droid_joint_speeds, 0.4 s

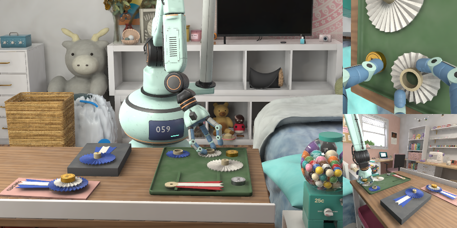R joints 4 29 130 117 28 20, 435 70 34, 40 38 -83, -61 -56 -56, 53, tips 0 -35 147, 30 17 147, -30 17 146. Torso joints 241. Camera 2227 -486 599, -95 22 -23, 23 97 -2

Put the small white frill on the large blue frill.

[0.00, 0.02, -0.02, 0.01, 0.00, -0.01, 0.62, 0.000, 0.000, 0.000, 0.000, 0.000, 0.000, 0.000, 0.000, 0.000, 0.000]
